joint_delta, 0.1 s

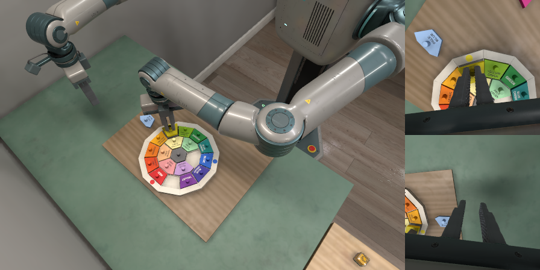R joints 92 26 -84 54 -93 96 29, 786 -280 159, 0 0 -100, -4 -100 0, 29. L joints 83 3 -88 78 83 -91 -43, 624 -87 59, 0 0 -100, -89 46 0, 11. Torso joints 655. Base. Camera 796 368 808, -28 -41 -87, -80 61 -3

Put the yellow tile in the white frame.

L490500495497492508498490 B500500500
